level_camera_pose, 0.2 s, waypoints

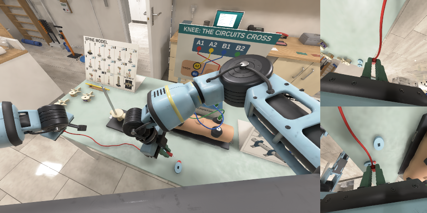R 27 486 162, 51 84 -17, 34 -2 94, 12. L -461 486 265, -53 82 23, -27 9 -96, 12. Base. Head -5 50. Camera 557, 0 76 64, 100 0 0
R507622290551584483534498594012 L385621316447582523473509404012 B500500500 E500500

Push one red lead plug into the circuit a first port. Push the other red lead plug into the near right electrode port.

R513613292545588485535498594000 L394611314456588520479512403000
